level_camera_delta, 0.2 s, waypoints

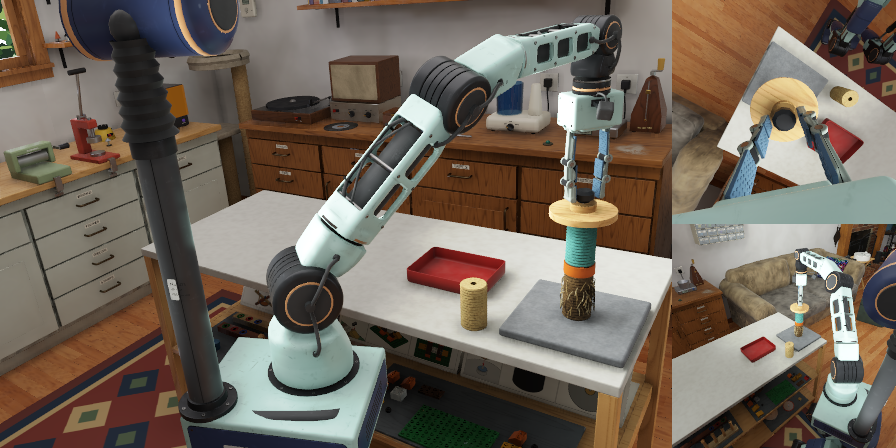R 434 426 1099, 0 100 0, -98 0 -19, 45. Base. Camera 726, -4 38 92, 100 9 0

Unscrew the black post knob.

R499500501500551500500 B500500500
